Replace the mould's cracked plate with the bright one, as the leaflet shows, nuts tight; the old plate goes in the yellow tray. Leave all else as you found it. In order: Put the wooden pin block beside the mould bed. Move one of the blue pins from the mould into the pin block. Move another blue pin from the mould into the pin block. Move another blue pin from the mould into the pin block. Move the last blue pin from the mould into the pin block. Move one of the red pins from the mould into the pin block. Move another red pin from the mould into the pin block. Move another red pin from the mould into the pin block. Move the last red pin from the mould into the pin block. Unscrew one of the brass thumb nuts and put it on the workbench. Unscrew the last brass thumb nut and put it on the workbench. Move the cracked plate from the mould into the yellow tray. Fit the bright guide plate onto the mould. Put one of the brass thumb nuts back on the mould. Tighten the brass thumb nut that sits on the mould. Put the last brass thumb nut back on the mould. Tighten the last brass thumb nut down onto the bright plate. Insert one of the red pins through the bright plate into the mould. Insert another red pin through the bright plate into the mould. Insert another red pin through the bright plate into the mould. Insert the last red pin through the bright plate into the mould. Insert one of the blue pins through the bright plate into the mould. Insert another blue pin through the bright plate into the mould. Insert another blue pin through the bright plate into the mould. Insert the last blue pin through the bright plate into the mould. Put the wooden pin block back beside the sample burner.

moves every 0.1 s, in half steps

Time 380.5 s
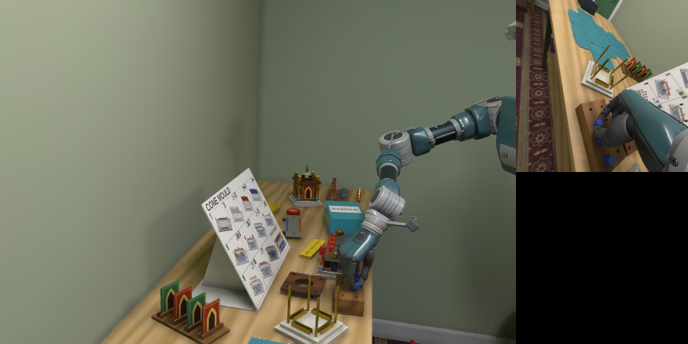C513 R570639524500600500417500444002t515534624i516559625m507544565r490542557l479542552e615567615

Ri500501500
R502500499t500499500i500502500
Rt500498500i500503500
Rt500497500i500503500
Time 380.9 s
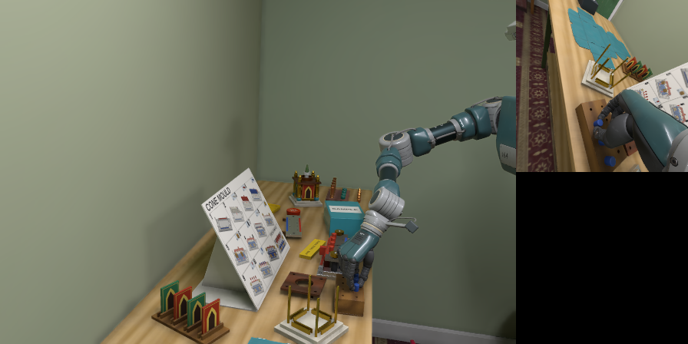C513 R570639524500600500417500444005t515532624i516561625m507544565r490542557l479542552e615567614

Rm500500502r500500502l500499502
R502492499i499502500m500501504r500498503l500498503
R502478499t500498500i499502500m500500504r500499506l501498503
R500458507m500500504l501498503
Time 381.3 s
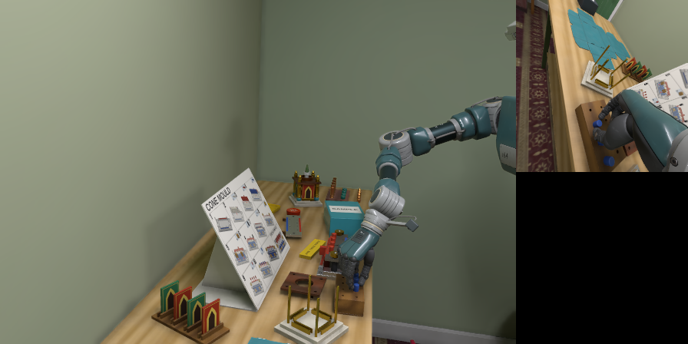C513 R570637523500600500417500444010t515530624i515565625m507544568r490540561l479540555e614566615

R501440522t500499501r500500504l501499503
R500444546500498500500m500500502l500500502
R499466574m500500502r500500502l500500502
R499486594500496500500
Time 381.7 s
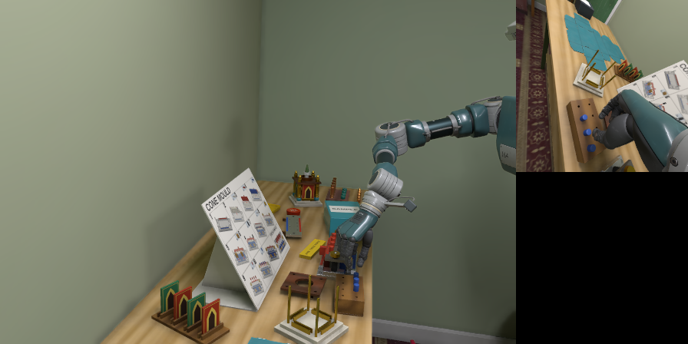C513 R569627532500600500417500444011t515529625i515565625m507544571r490540565l479539558e613560625

R499496601500496500500m499500502l500500502
R497498601500496500500m499500502
R498500600502496499500
R499500594502496499500
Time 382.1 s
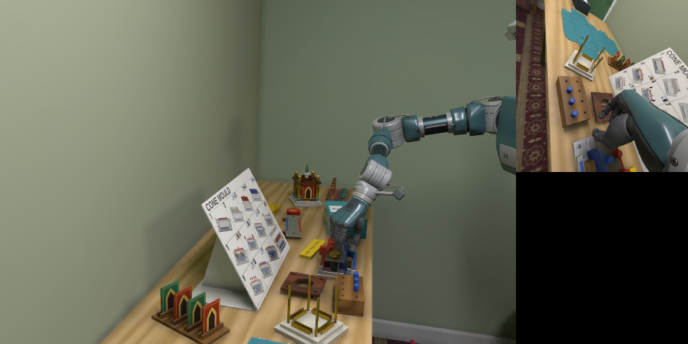C513 R568627554500600500419499441011t515529625i515565625m506544573r490540566l479539560e616558645

R498500587500496500500m500500501
R498500570
R499500548502498499500
R502500526
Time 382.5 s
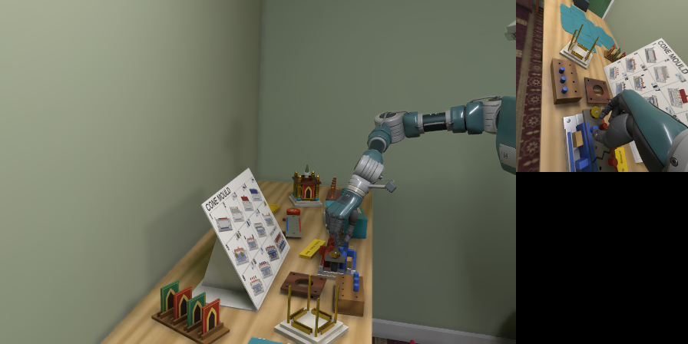C513 R568627569500600500420500440011t515529625i515565625m506543574r490540566l479539560e621555657

hold
R503500500500500500500
hold
hold
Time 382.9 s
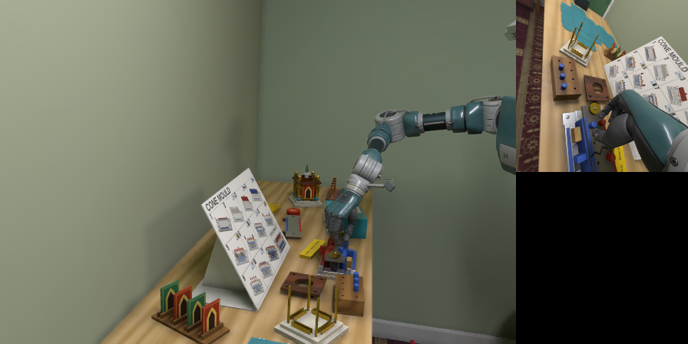C513 R568627571500600500421500439011t515529625i515565625m506543574r490540566l479539560e621555658

R500510497
R500520497
R502528496
R503528498t500504500i500498500
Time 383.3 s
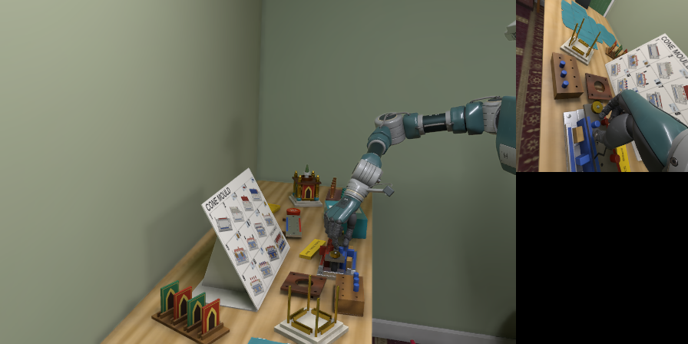C513 R567631570500600500421500439011t515529625i515565625m506543574r490540566l479539560e621557657

R502520499t500506500i500496500
R502510499t500506500i500495500
Ri500495500
Rt500503499i500497499
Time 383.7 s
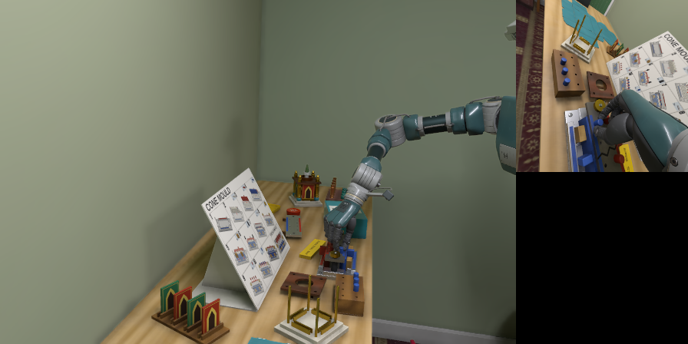C513 R567633570500600500421500439003t515534625i515561626m506544574r490540566l479539560e621559657

Rt501507498i501494498m500500498r500500498l500501498
Rt501508497i501494498m500500497r500500497l501500497
R502496499m500500497l501500497
R502484499i501494498m500500497r500500497l501500497
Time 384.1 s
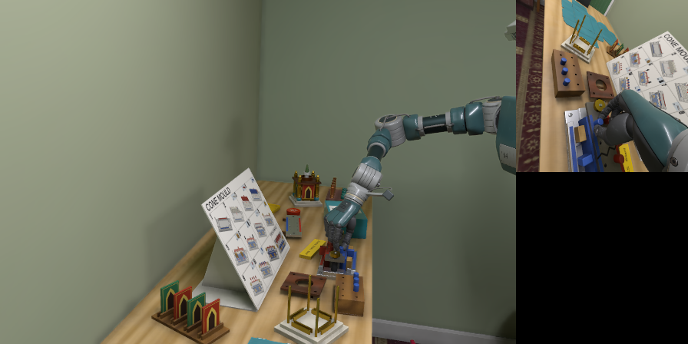C513 R567633570500600500421500439001t515536624i516560625m506544571r491540563l479539557e621559657

R502466496m500500497r500500497
R501442489m500500497l500500498
R502430473m500500497r499500497l500501498
R502448440500502500500
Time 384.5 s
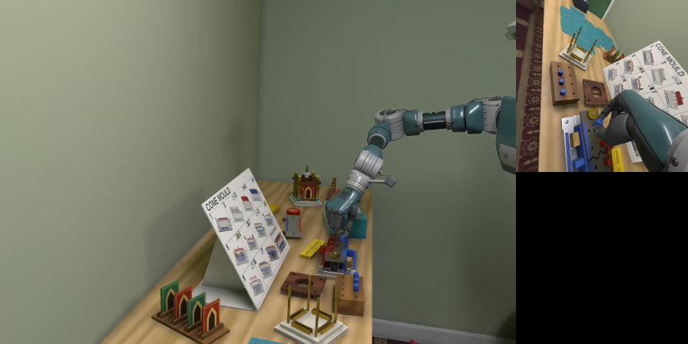C513 R567622567500600500420500439001t515536624i516560625m506544568r490540559l479540554e620554657

R505478408t500506499m500500497r500501498
R505496391500504500500m500500497l500501499
R503500389
R503500392501504502500r499501499
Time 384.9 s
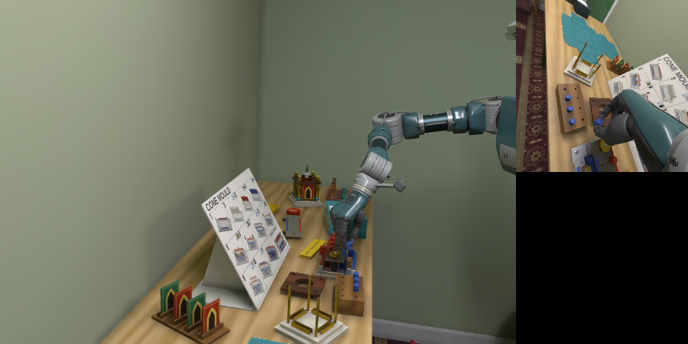C513 R568621545500600500419500441002t515536624i516560625m506544565r490541558l479541553e614555640

R504498394
R506498392500504500500
R505500395498504501500
R504504406
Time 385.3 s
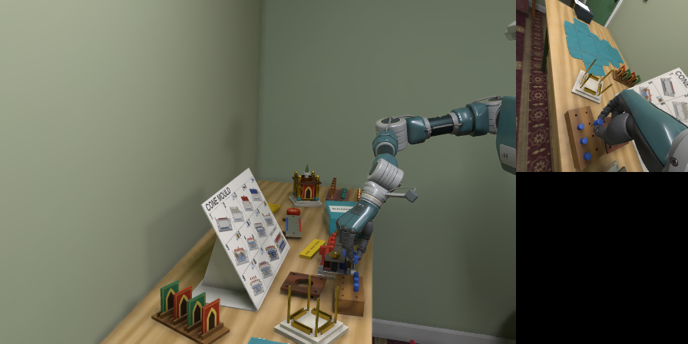C513 R568621521500600500417500444002t515536624i516560625m506544564r490542558l478541552e612557615

R503510425500502503500
R503524455e512534450
R503536480e516550478
R503536498e512542493
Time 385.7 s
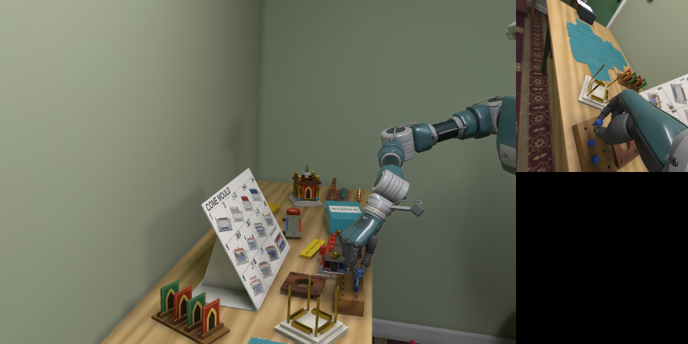C513 R568626515500600500417500444002t515536624i516560625m506544564r490542558l478541552e614562608

R503526500500500500500
R503516500
R502510499
hold
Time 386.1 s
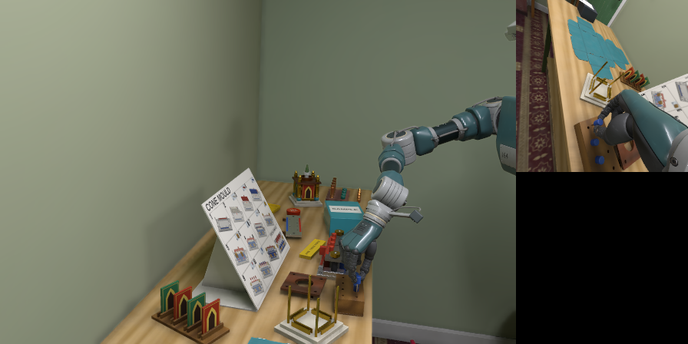C513 R569630515500600500417500444002t515536624i516560625m506544564r490542558l478541552e615565607

hold
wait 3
R502500503
hold
hold
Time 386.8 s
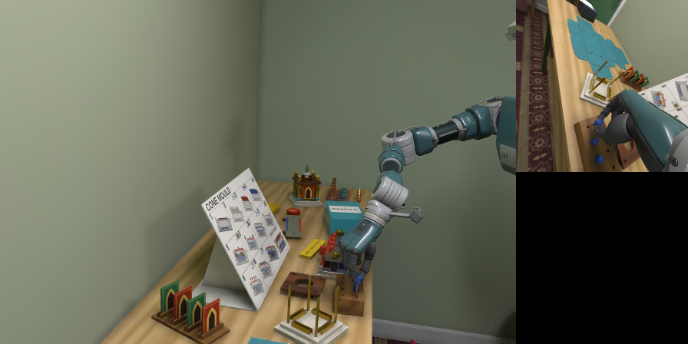C513 R569630515500600500417500444002t515536624i516560625m506544564r490542558l478541552e615565608

hold
R506506498
R509514498t502507498
R507516500
R501510502
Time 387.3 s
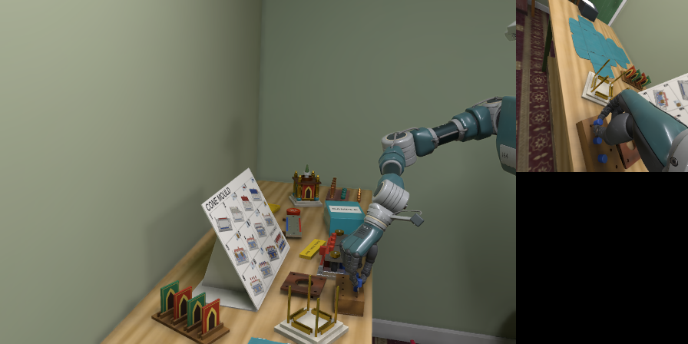C513 R569632515500600500417500444001t516536624i516560625m506544564r490542558l478541552e615566608

hold
hold
hold
R500502500
R497506500t500507498
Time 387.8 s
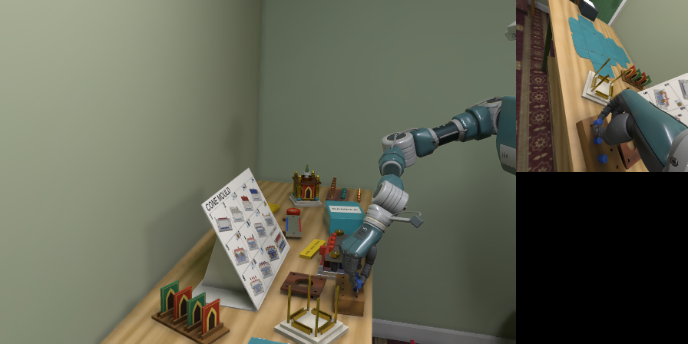C513 R569633515500600500417500444001t516536624i516560625m506544564r490542558l478541552e615567607

R498508501
R500510500
R503512500
R504512499
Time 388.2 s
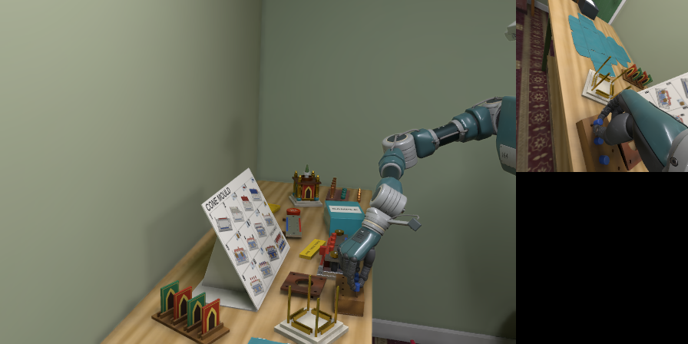C513 R568635516500600500417500444001t516536624i516560625m506544564r490542558l478541552e616568607

R503510498
R502510499
R502510499
R503512500
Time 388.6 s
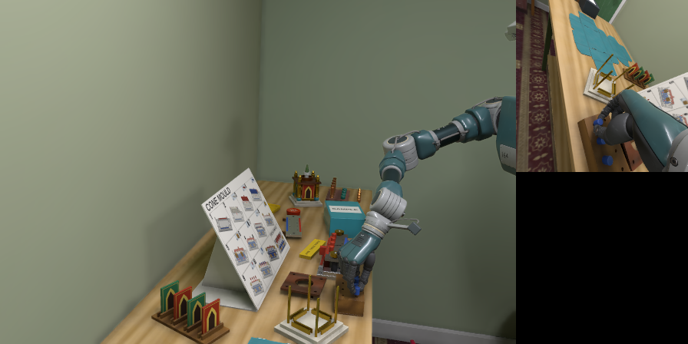C513 R568637515500600500417500444001t516536624i516560625m506544564r490542558l478541552e616569606

R504510499t500503499i500497499
R503506500t501500500i500499500
R502502499t500499500i500501500
Rt500498500i500502500
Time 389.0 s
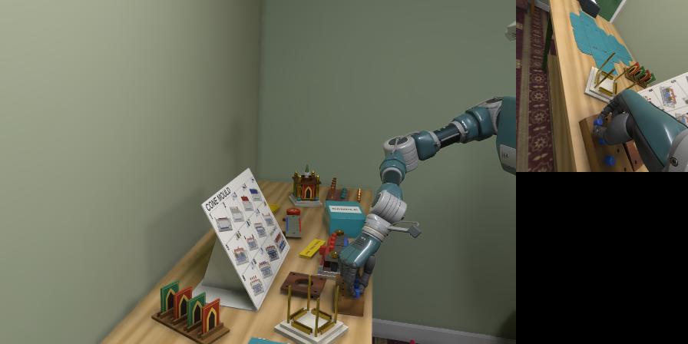C513 R568639515500600500417500444003t516535625i516561625m506544564r490542558l478541552e616570606

Rt500498500i500502500
Rt500497500i500503500
Rt500495500m500500502r500500502l500500502
Rt499496500r501498503l500500503
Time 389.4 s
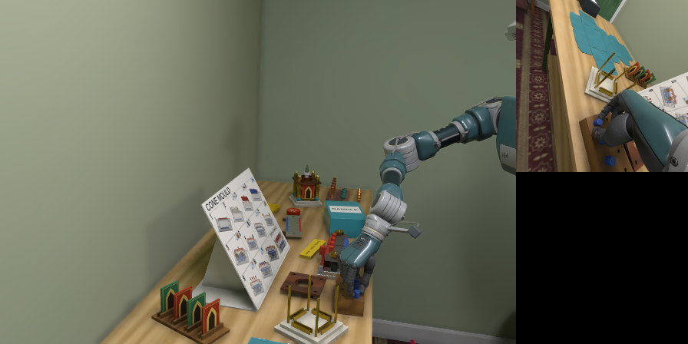C513 R569639515500600500417500444008t516531625i516564625m506544565r490542558l478541553e616570606

R503490500m500499507r500499506l501498505
R503472500
R501452514m500501504r500500504l501499503
R499438538i499500500m500500502l500500502
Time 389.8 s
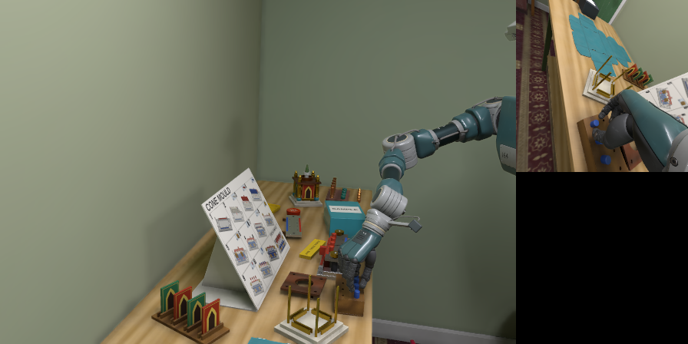C513 R569634516500600500417500444010t515529625i516565625m506543571r490540564l479539558e615567608

R499446571m500500502r500500502
R500472598500498500500m500500502
R500494616m500500502
R500500618499496498500e512498611
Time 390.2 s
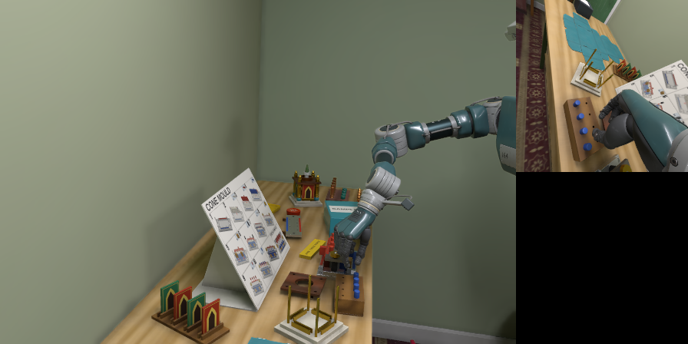C513 R568627535499600500418499443011t515529625i515565625m506543573r490540566l478539559e613562627

R500498616e520498608
R500500616502496499500
R500502616
R499500614
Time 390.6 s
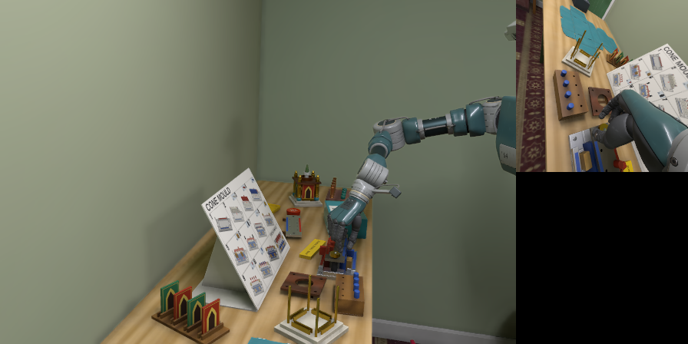C513 R567627559500600500419500442010t515529625i515565625m506543574r490540566l478539559e618561650

R499500614500498500500
R499498614500496500500
R500498611
R500498606
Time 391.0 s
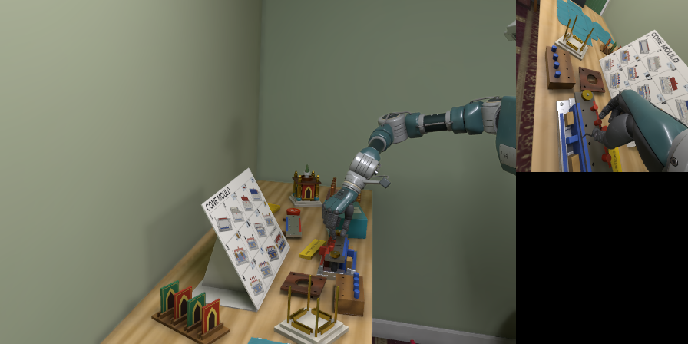C513 R567627584499600500420499440011t515529625i515565625m506543574r490540566l478539559e627557668

R500500588502498499500
R500500563
R501500534
R501500512500500500500
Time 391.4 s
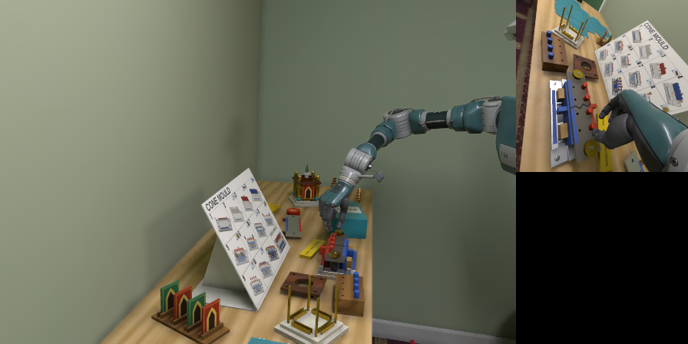C513 R567627598500600500421500439011t515529625i515565625m506543574r490540566l478539559e634554676

hold
R502498499
hold
R503504498
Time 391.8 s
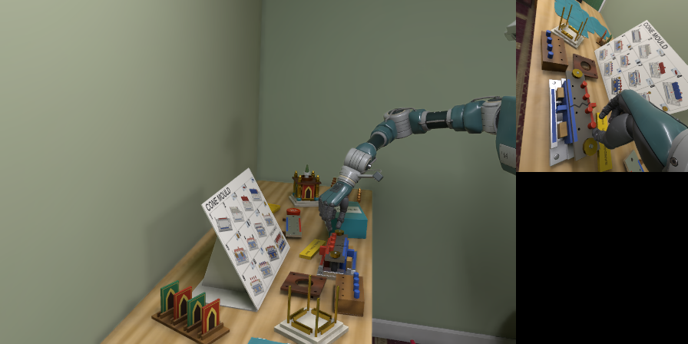C513 R566627598500600500421500439011t515529625i515565625m506543574r490540566l478539559e634554677

R505514496
R505524496
R503528498
R503524498t500506500i501496500
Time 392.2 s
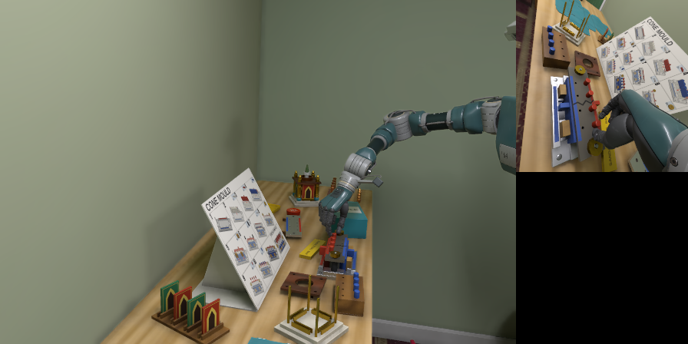C513 R567632598500600500421500439010t515529625i515565625m506543574r490540566l478539559e634556676

R502514499
R502506499t500505500i500495500
Rt500501500
R503500498t500505499i500496499m500500499r500500499
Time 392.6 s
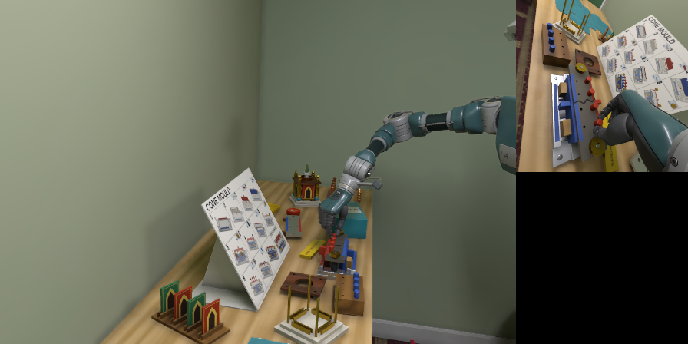C513 R567633598500600500421500439003t515534625i515561626m506543574r490540566l478539559e634557675

Rt501508498i501494498m500500497r500500497l500500497
Rt500505498i500497499l501500497
Rt500505498i500496499m500500497r500500497
Ri501495499m500500497r500500497l501501498
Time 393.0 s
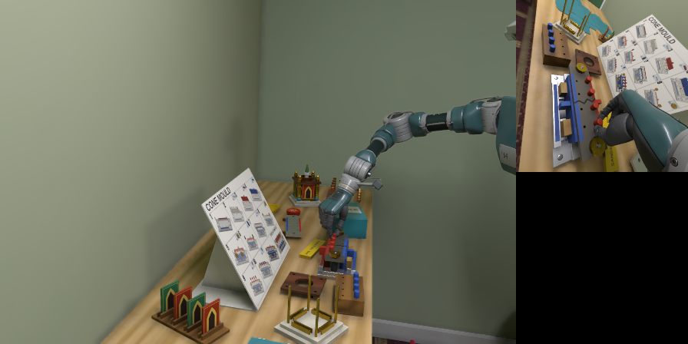C513 R567634598500600500421500439001t515536624i515561625m507543571r490540562l479540556e634558675

R502498496m500500497
Rm500500497r500501498l500501498
Rt501505499
Rm500501498r500501498l500500499
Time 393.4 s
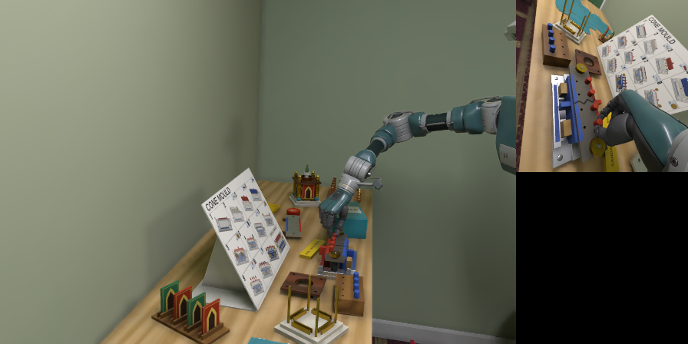C513 R567633598500600500420500439002t515535624i516560625m507544567r490541560l479541554e634558675

Rt501506499
R503496498i501495498l500500499
R503482498i501494498m500500499
R502464496r500501499
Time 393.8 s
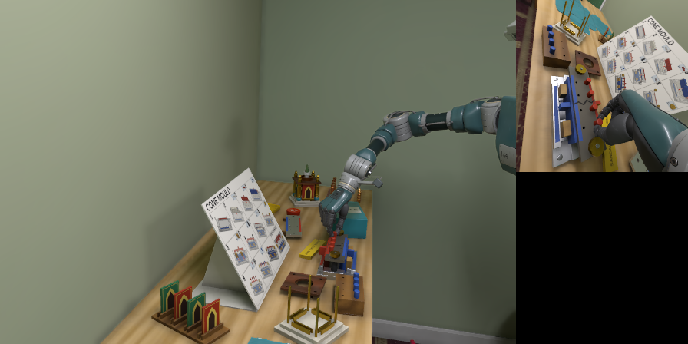C513 R567631598500600500421500439002t515535624i516560625m507544566r490541559l478541553e634557676

R502438493
R502422483500502500500t501507498m500500499
R498438448500508500500
R498470411500514500500l500500499
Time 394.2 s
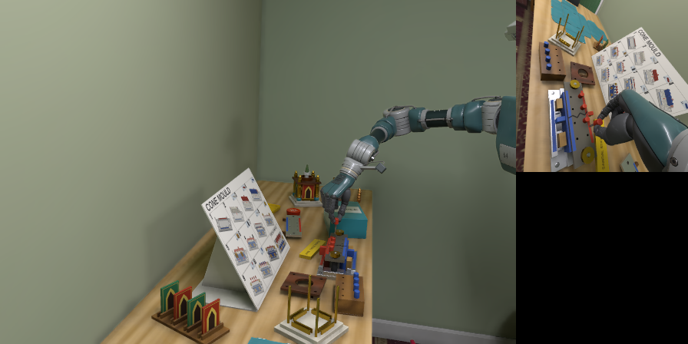C513 R567619591500600500418500442002t515536624i516560625m507544565r490542558l478541553e632552675

R498492388502518499500e444508427
R498498386502518499500
R498498388500518500500
R499498390498518501500
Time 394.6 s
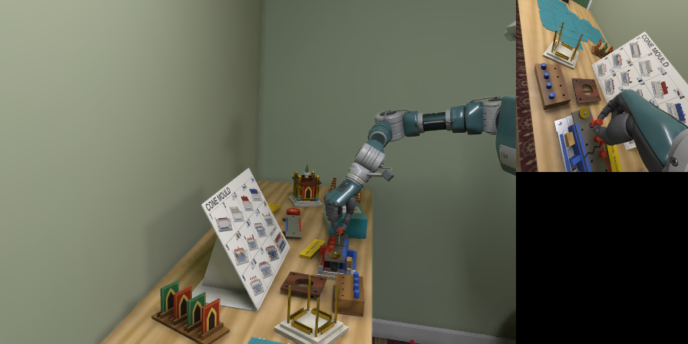C513 R566618568501600500411501454002t515536624i516560625m507544565r490542558l478541552e621555658

R499498390501518502500
R499500390501518502500
R498502398501516502500
R498508416500514500500
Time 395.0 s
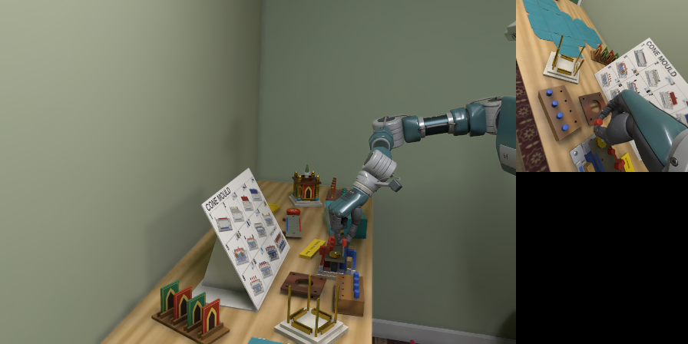C513 R565618547500600500406501465002t515536624i516560625m507544565r490542558l478541552e614558637

R500522447498510501500
R502536476
R502538496
R503528498
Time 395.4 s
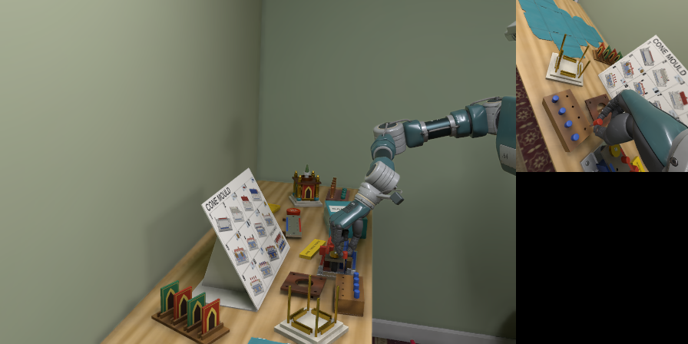C513 R565625542500600500405500468002t515536624i516560625m507544565r490542558l478541552e613561629

R502518499
R503510498
hold
hold
hold
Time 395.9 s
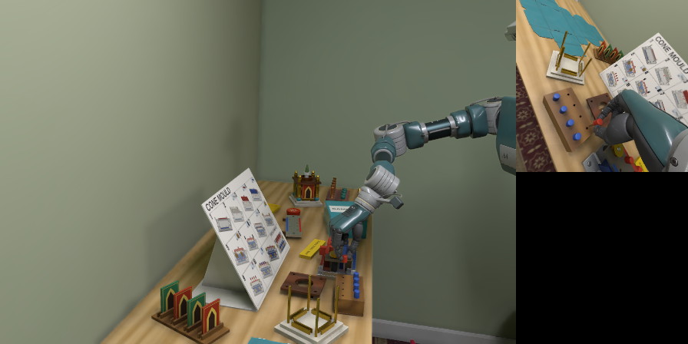C513 R565627542500600499405500468002t515536624i516560625m507544565r490542558l478541552e614563629

R503508500
R506514501
R504516502
R501508502
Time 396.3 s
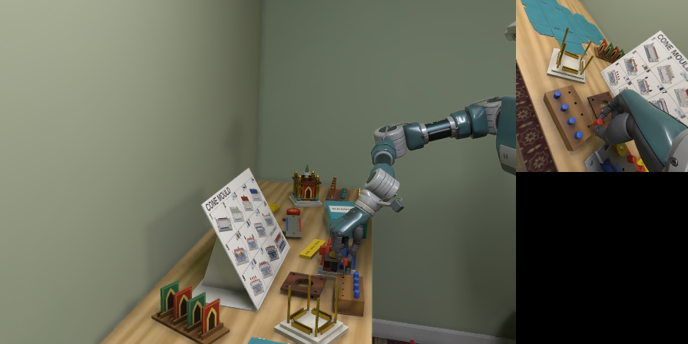C513 R565630542500600500405500468002t515536624i516560625m507544565r490542558l478541552e614564629

R500504500
hold
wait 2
R502500499
R499504498
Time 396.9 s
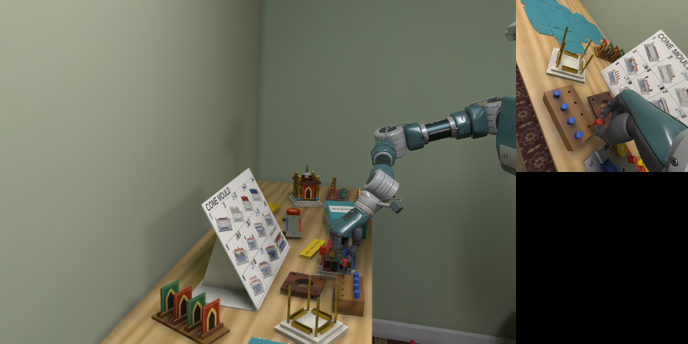C513 R565630542500600499405500468002t515536624i516560625m507544565r490542558l478541552e614564629

R499510498
R502512499
R502512499
R502510499
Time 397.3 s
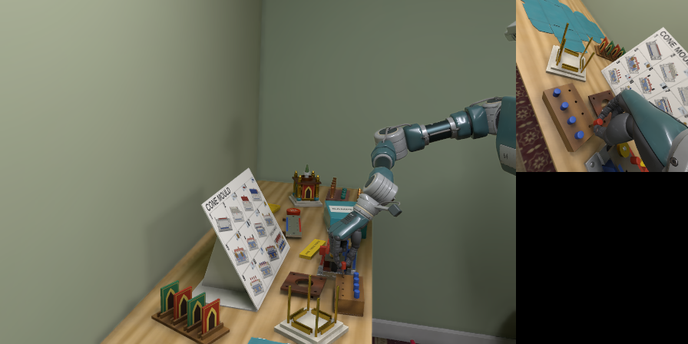C513 R564633542500600499405500468002t515536624i516560625m507544565r490542558l478541552e614566628

R503510498
R504512499
R504512499
R502512499
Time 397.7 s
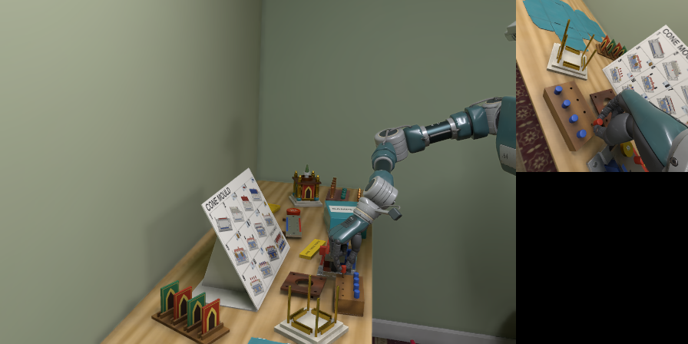C513 R565635542500600499405500468002t515536624i516560625m507544565r490542558l478541552e615567628

R502510499
R502510499
R503510498
R503512498t501505499i500495499r500500499
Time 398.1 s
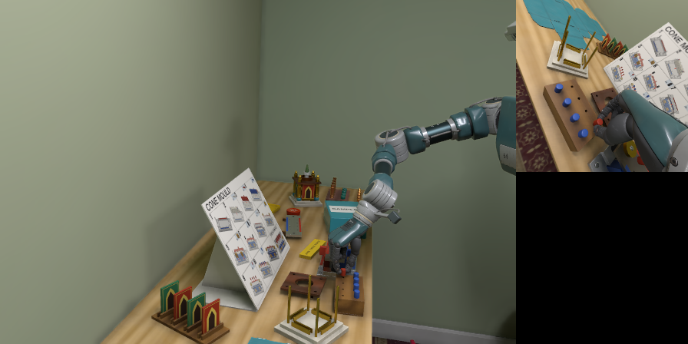C513 R565638542500600499405500468002t515536624i516560625m507544565r490542558l478541552e615568628

R503510498t500502499i500498499
R503506498t500499500i500501500r500500501
Rt500499500r500500501
R502500499t500498500i500502500
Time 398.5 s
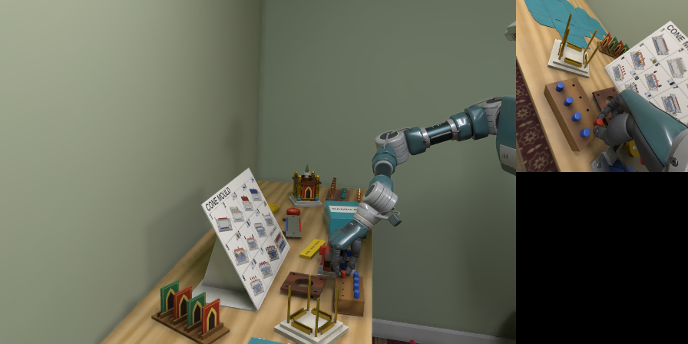C513 R565639542500600499405500468004t515534625i516562625m507544565r490542558l478541552e615569627

Rt500498500i500502500
Rt500496500i500504500
Rt500495500i500502500m500500502r500500502l500500502
Ri499501500l501498503
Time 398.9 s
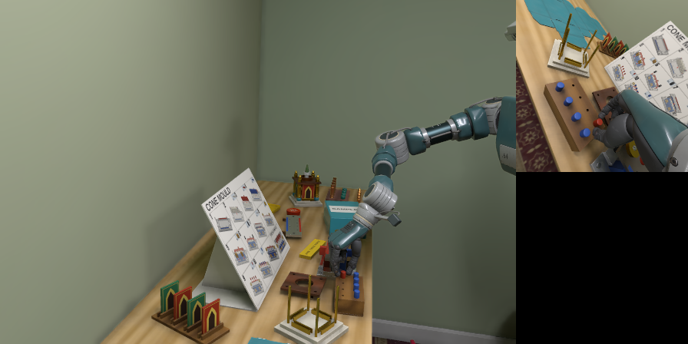C513 R565639542500600499405500468010t515530624i516565625m507544566r490542559l478541553e615569627

R502498499m500497505l501499505
R502486499m500498505r499500502
R503470500l500500503
R503450510500498500500m500500502r500500502
